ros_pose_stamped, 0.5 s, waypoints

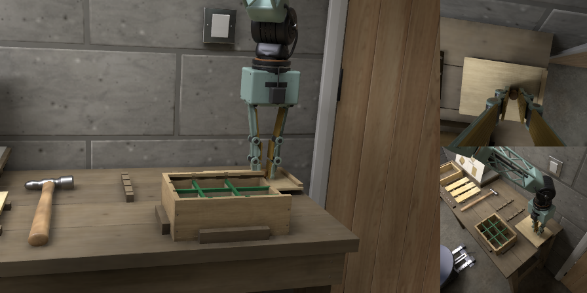R 767 -638 44, 0 -1 -100, 0 -100 1, 21. Camera -332 -217 389, 93 -26 -25, -26 -97 6
pose: {position: {x: 0.7670, y: -0.6385, z: 0.0441}, orientation: {x: 1.000, y: -0.001, z: 0.001, w: 0.004}}
gripper: {position: 0.0208}

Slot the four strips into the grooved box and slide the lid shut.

pose: {position: {x: 0.7670, y: -0.6385, z: 0.0571}, orientation: {x: 1.000, y: 0.001, z: 0.000, w: 0.003}}
gripper: {position: 0.0000}
